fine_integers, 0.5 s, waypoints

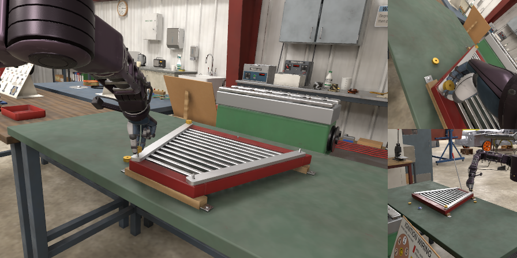R 501 -18 85, 0 0 -100, 50 86 0, 19, tips 13 21 104, 20 53 105, 6 53 105, -9 36 47, -18 35 42. Base. Camera 356 -693 335, 40 88 -27, 92 -39 7
50051,-1800,8483,8182,30331,-28,1881,1326,2133,10386,2047,5285,10513,558,5264,10529,-895,3611,4686,-1844,3545,4235,0,0,0

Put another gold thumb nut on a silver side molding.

50230,-1794,8305,8205,30318,-23,371,1385,3326,10107,1960,4846,10391,527,4666,10307,-914,3636,4680,-1811,3546,4230,2,1,0
